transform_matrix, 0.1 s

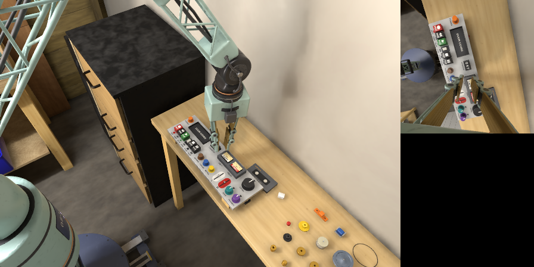R 725 -129 113, -5 -1 -100, 93 -36 -4, 26. Base. Camera 331 -625 947, 33 54 -78, 84 -55 -2
matrix: 0.358 0.933 -0.049 0.725 0.934 -0.358 -0.008 -0.129 -0.025 -0.043 -0.999 0.113; gripper: 0.026
base: 0.000 0.000 0.000

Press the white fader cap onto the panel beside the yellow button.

matrix: 0.476 0.878 -0.056 0.750 0.877 -0.478 -0.040 -0.184 -0.062 -0.030 -0.998 0.113
